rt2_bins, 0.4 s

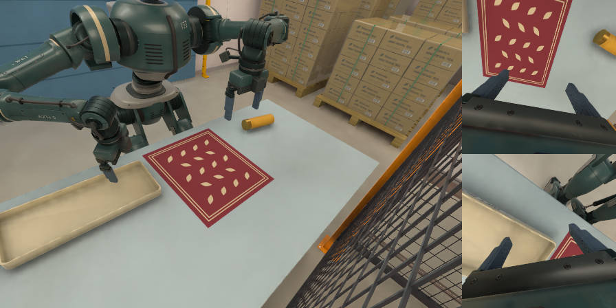R 309 -299 51, -19 14 -97, -68 69 23, 110. L 480 22 222, 0 0 -100, 0 100 0, 110. Base. Camera 861 -456 570, -48 58 -65, 68 72 14

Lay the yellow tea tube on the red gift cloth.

0 125 188 131 123 106 210 0 128 128 128 128 128 128 0 128 128 128
